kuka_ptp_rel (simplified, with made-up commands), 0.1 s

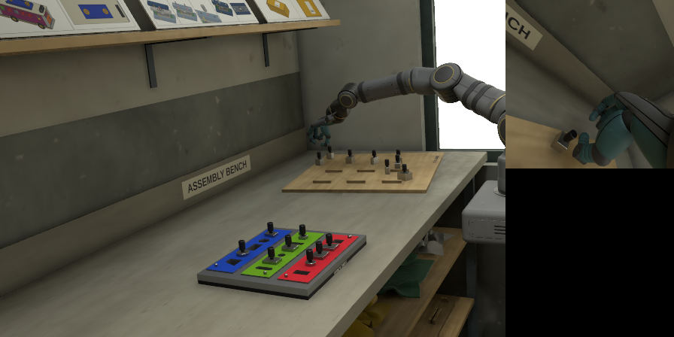R joints 38 62 45 50 -60 35 28, 709 -207 73, 18 -6 -98, 92 -33 19, 13, tips 14 21 90, 15 58 91, 6 37 62. Torso joints 442. Base. Camera -131 1539 433, 52 -83 -21, -85 -51 -10

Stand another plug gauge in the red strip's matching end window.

PTP_REL {A1 -0.41, A2 0.47, A3 -0.94, A4 0.27, A5 -0.56, A6 -0.90, A7 0.89}
GRIP(13.6)
